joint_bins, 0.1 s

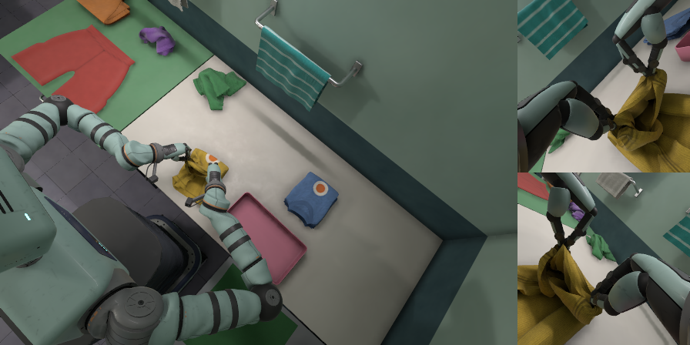R joints 53 55 -65 122 35 -49 72, 461 -54 95, 17 28 -94, 76 57 31, 0, tips 13 28 104, 17 33 102, 4 37 105. L joints 48 44 -63 128 29 -86 101, 445 45 96, 26 -20 -94, -92 26 -31, 0, tips 13 -32 104, 18 -38 104, 4 -35 103. Torso joints 224. Base. Camera 281 -307 1037, 29 13 -95, 65 -75 10

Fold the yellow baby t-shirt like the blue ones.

121 128 128 129 119 131 128 0 128 128 128 128 128 128 128 128 128 124 127 125 128 119 130 129 1 128 128 128 128 128 128 128 128 128 128 128 128 128
